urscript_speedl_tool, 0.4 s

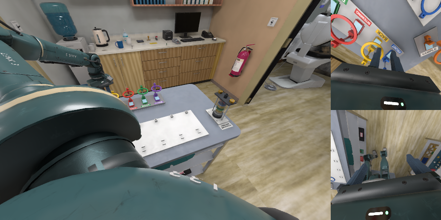R 388 186 -23, 0 100 0, 69 0 -72, 110. L -345 396 526, -1 100 0, -65 0 -76, 27. Base. Head 46 44. Camera 545, 0 69 72, 100 0 0

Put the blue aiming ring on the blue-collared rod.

speedl(in_tool([0.000, 0.000, 0.000, 0.00, 0.00, 0.00]), a=5) # right
rq_move(0) # right
speedl(in_tool([0.132, 0.136, 0.060, 0.00, 0.00, -1.35]), a=5) # left
rq_move(191) # left
set_base([0.000, 0.000, 0.000])
set_head([0.00, 0.00])
